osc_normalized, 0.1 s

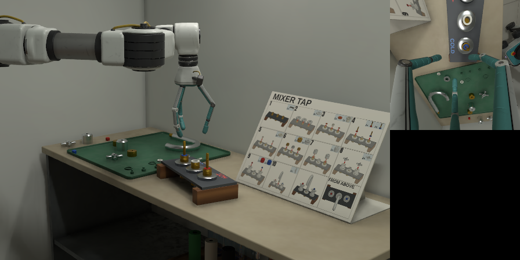R 463 -565 145, 3 -1 -100, -27 96 -2, 80, tips 0 -47 199, 40 23 199, -40 23 199. Base. Camera -1182 -1189 571, 91 34 -24, 35 -94 1

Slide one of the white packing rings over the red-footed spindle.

[0.138, 0.002, -0.069, -0.007, -0.045, -0.017, 0.08, 0.000, 0.000, 0.000, 0.000, 0.000, 0.000, 0.000, 0.000, 0.000, 0.000, 0.000, 0.000]
